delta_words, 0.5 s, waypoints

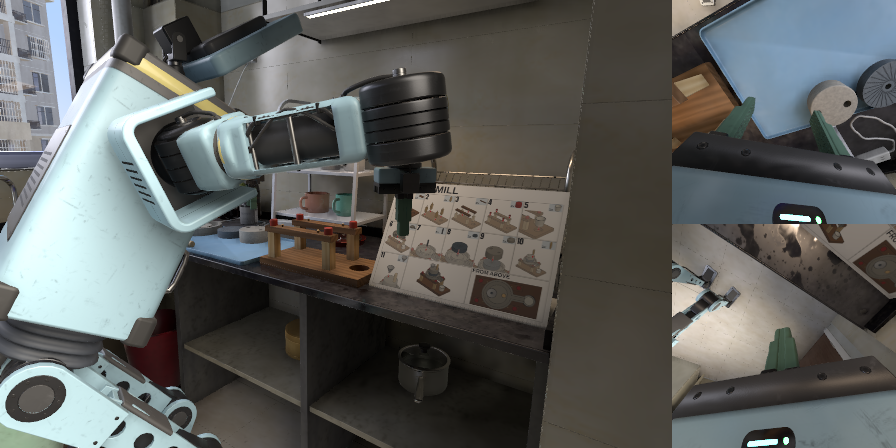R 134 161 773, 1 100 0, 99 -1 12, 0. L -288 200 1360, 0 100 0, -33 0 94, 77. Base. Camera 363, 0 19 98, 100 -1 0

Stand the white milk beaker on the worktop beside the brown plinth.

R right 0 tipaway 0 open 1 L left 179 down 10 away 71 ccw 26 B500500500
